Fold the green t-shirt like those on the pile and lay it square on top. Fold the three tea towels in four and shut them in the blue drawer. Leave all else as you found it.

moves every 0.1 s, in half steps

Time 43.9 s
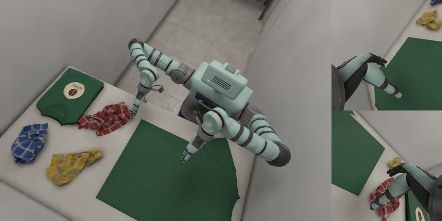C563 R487725367500600500441500419081t513490603i518589604m503590605e477700454 L544692300500600500558500581080t513510603i518411604m503410605e626666293

R503496502 L504498500
B498498501
B493492503
B487483507
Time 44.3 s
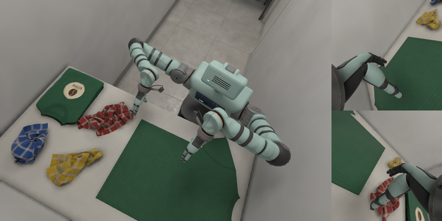C563 R487725367500600501442501419081t513490603i518589604m503590605e477700456 L544693301500600501558499581080t513510603i518411604m503410605e626666294

B481475510
R496498514 B475467513
L497494510 B470461516
B466456518
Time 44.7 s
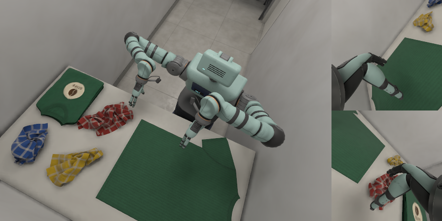C563 R483725382500600500446500416081t513490603i518589604m503590605e470701467 L543692318500600500554500584080t513510603i518411604m503410605e625666312

B463452519
B461449521
B460447522
B460447521
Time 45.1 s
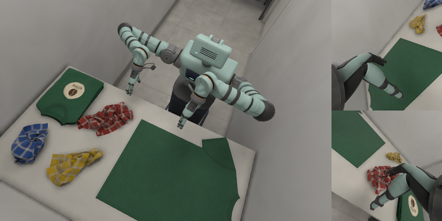C563 R476725401500600500451500413081t513490603i518589604m503590605e458700485 L541692342500600500549500587080t513510603i518411604m503410605e623666340

B461449520
B463452519
B467457518
B471463515
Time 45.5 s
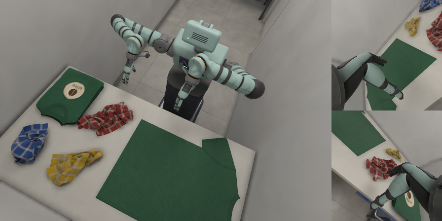C563 R469725419500600500456500410081t513490603i518589604m503590605e446700501 L536692363500600500544500590080t513510603i518411604m503410605e619666366

B476469512
B482476510
B488484507
B494492503
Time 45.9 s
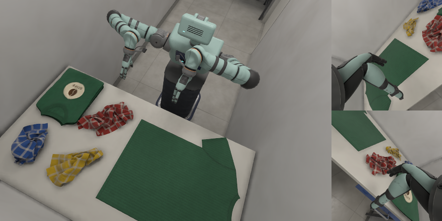C563 R465725426500600500459500409081t513490603i518589604m503590605e439700510 L534692372500600500541500591080t513510603i518411604m503410605e617666380

hold
hold
hold
hold
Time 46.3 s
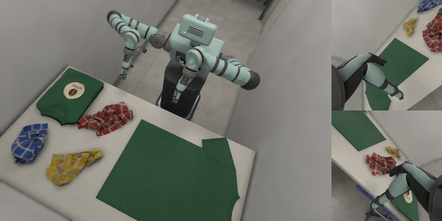C563 R465725425500600500459500409081t513490603i518589604m503590605e439700510 L535692371500600500541500591080t513510603i518411604m503410605e616666381

hold
hold
hold
hold
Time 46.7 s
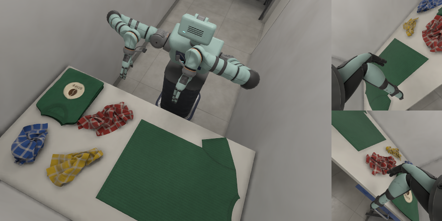C563 R465725426500600500459500409081t513490603i518589604m503590605e439700510 L534692372500600500541500591080t513510603i518411604m503410605e616666381

hold
Re495512493
Re492522486
R505498496t500504501i500496501m500496500e494512478 L510500499t500496501i500504501m500504500
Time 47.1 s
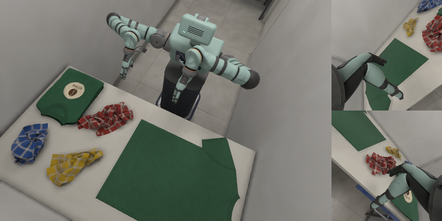C563 R465725426500600500459500409081t513490603i518589604m503589605e438703509 L534692372500600500541500591080t513510603i518411604m503411605e616666381

R513498477500498500500t500510501i500490501m500490500e495492469 L530506487500504500500t500490501i500510501m500510500
R520498458500496500500t500511501i500488501m500488500e492492447 L551512476500506500500t500489501i500512501m500512500
R525498441500494500500t500511500i500490500m500488500 L568522466500508500500t500489500i500511500m500512500
R531500430500494500500t500508501i500496500m500498500 L578528462500510500500t500492501i500504501m500502500
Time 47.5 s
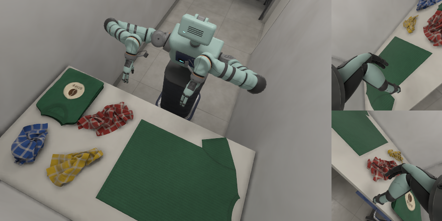C563 R469726415501600501462501408061t513503605i518576606m503576605e436704497 L546697366500600500546500589060t513497605i518425606m503424605e627671378

R533502427499492502500t500501500i500501500m500499500 L578530462500510500500t499500500i500499500m500501500
R531502430499492502500t500503500i500499500m500499500 L577534463500508500500t500497500i500500499m500501500
R529504434497494501500t501517499i500489500m500493500 L577536466500510500500t501483498i500511499m500507499
R528508435497494501500t500501500i500497500m500497500 L575538467500510500500t500502500i500499500m500501500
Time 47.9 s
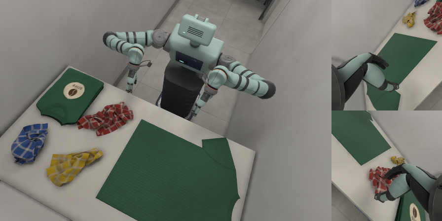C563 R475727399500600501466501406047t513512605i518570606m503573605e436710475 L563705357500600499553501585047t513488605i518430605m504427605e645681378

R527510437497492501500 L573542466501510498500t500503500i500499500m500501500
R524512438498492499500 L573544466501510498500
R523514440498492499500e525536436 L570548467500510500500
R521514443499494502500e528536440 L568550470500510500500
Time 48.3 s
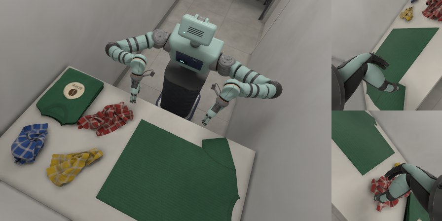C563 R480731385500600501472501404055t513506605i518573606m503573605e441716460 L578716349500600500559500581056t513495605i518426605m503426605e661689385

R522516446499494502500 L567550472500510500500
R521518448498492499500 L567552472500510500500
R518520448498492499500 L564556473500510500500
R516524452497492501500 L562558473500510500500
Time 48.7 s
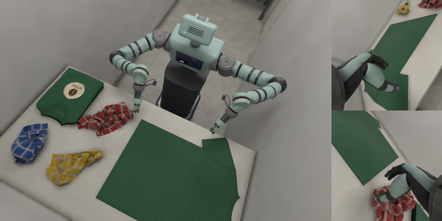C563 R485736372500600501478501403055t513505605i518573606m503573605e447722449 L593729343499600500565500576056t513495605i518426605m503426605e672692395

R514530455497490501500 L561560475500508500500
R513538457498490499500 L557564477
R511548460498490499500 L553566480498504499500
R511556465498490499500 L550570481499504497500
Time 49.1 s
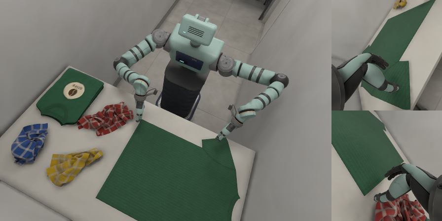C563 R488745362500600501486501401055t513505605i518573606m503573605e452729443 L605744337500600500569500573056t513495605i518426605m503426605e677692401

R510562467498490499500 L547572483501504498500
R509558473497490501500 L540566486500504500500
R506544482 L530548492
R502524492500496500500 L518526497
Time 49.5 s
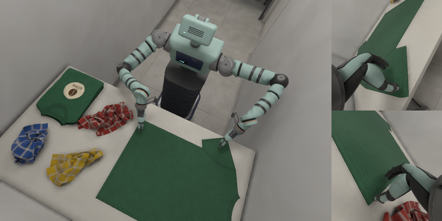C563 R490757356500600500491500400055t513505605i518573606m503573605e457737441 L613757334500600500570500571056t513495605i518426605m503426605e678694402

R501508498 L506508501
hold
hold
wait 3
R499494506 L498494503
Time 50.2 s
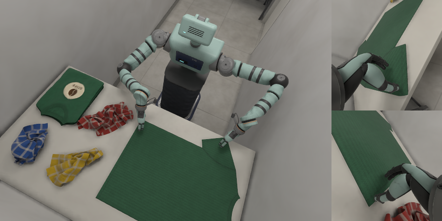C563 R490758356500600501492500400055t513505605i518573606m503573605e457738441 L614758334500600500570500571056t513495605i518426605m503426605e678694402

L497492505
R498494503 L498494503
hold
hold
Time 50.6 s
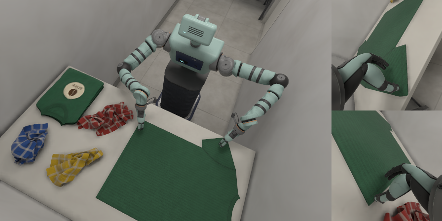C563 R490757357500600500492500400055t513505605i518573606m503573605e457738441 L614758334500600500570500571056t513495605i518426605m503426605e678694402

R501504503 L499502502
R501510503 L498510503
R499516502 L500516504
R498520503 L501518503
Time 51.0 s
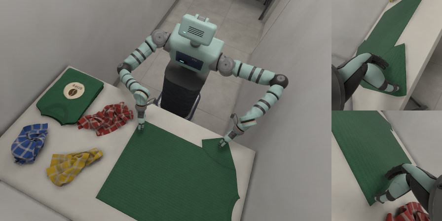C563 R490760356500600500492500400055t513505605i518573606m503573605e457739441 L614760334500600500570500571056t513495605i518426605m503426605e678694402

R498522503 L499520502
R499520502 L498520503
R501516503 L499514502
R500510504 L499508502
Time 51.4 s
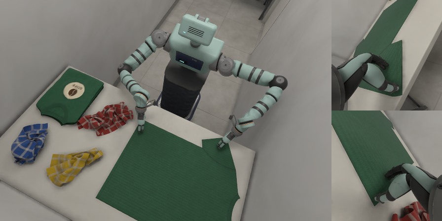C563 R490765356500600501492501400055t513505605i518573606m503573605e457742442 L614765334500600500570500571056t513495605i518426605m503426605e678696400

hold
Rt500503500i500498500m500498500
Rt500509500i500494500m500496500 L501500503
Rt501516498i500489499m500493499
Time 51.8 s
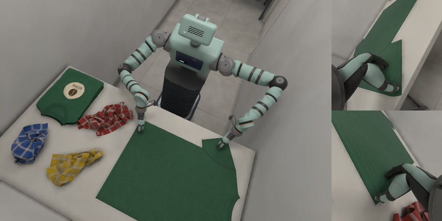C563 R490765357500600500492500400051t513508605i518572606m503573605e457742443 L614766334500600500570500571056t513495605i518426605m504426605e678696400

Rt501512498
Rt500507499i500493500m500493500 Lt500500499i500501500
Ri500495500m500494500
Rt499500500i500497500m500495500
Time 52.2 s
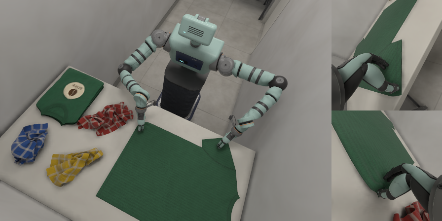C563 R490766357500600500492500400031t513520604i518562605m504565605e457742443 L614766334500600500570500571056t513495604i518426605m504426605e678696400

Rt500499500m500496500 Lm500500501
Ri500498500m500497500
Rt500498501i500499500
Lt500497500i500501500
Rt500509499i500493499m500495500 Lt500493501i500505500m500505500
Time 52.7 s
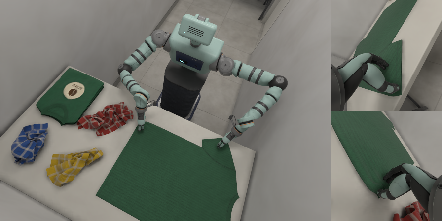C563 R490765357500600500492500400031t513518604i518561605m504561605e457742443 L614766334500600500570500571055t513495604i518427605m504426605e678696400

Rt502523493i499484496m500491498
Rt504535485i499476492m500486496 Lt500494500i500505500m500505500
Rt504530485i499479491m500487495 Li500505500m500505500
Rt503520489i499484493m500490497 Lt500496500i500505500m500505500
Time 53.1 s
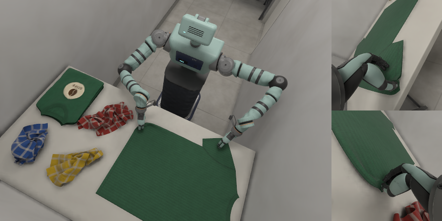C563 R490766357500600500492500400001t514536600i517549603m503550602e457743443 L614766334500600500570500571044t513488604i518432605m504431605e678696400

Rt503521489i500483493m500492498 Lt500496500i500505500m500505500
Ri502482492m501492497 Li500505500m500505500
Rt504523488i503480492m501491497 Lt500496500i500505500m500505500
Rt504523487i502479491 Lt500496500i500505500m500505500
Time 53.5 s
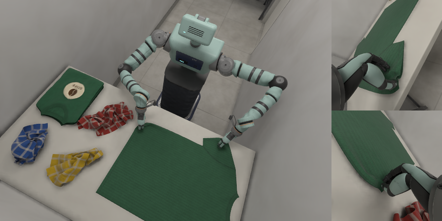C563 R490766357500600500492500400000t514536601i518549604m504549603e457742443 L614766334500600500570500571036t513485604i518437605m504436605e678696400

Rt503524486i499478490m500489496 Lt500496500i500505500m500505500
Rt503526485i499478489m500488495 Lt500496500i500505500m500505500
Ri500477489 Lt500496500i500505500m500505500
Lt500496500i500506500m500505500
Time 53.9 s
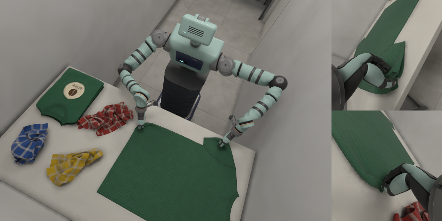C563 R490765357500600500492500400000t514536601i517548605m503547604e457742443 L614766334500600500570500571027t513482604i518442606m504442605e678696400

Rt504528484i499477488m501488494 Lt500496500i500506500m500505500
Ri500476487 Lt500496500i500506500m500505500
Rm502488494 Lt500495500i500507500m500505500
Rt504529482 Lt500495500i500507500m500505500
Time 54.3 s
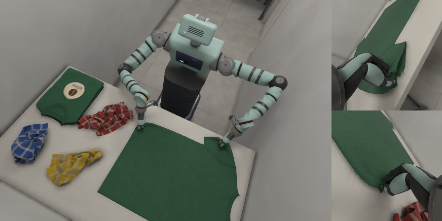C563 R490765357500600500492500400000t514536602i517548605m502546604e457742443 L613765334500600500570500571017t513478605i518447606m504447605e678696400

Ri499475487 Lt500495500i500507499m500505500
Rm501488494 Lt500495500i500508499m500505500
Lt500495500i500508499m500506500
Lt500495500m500505500
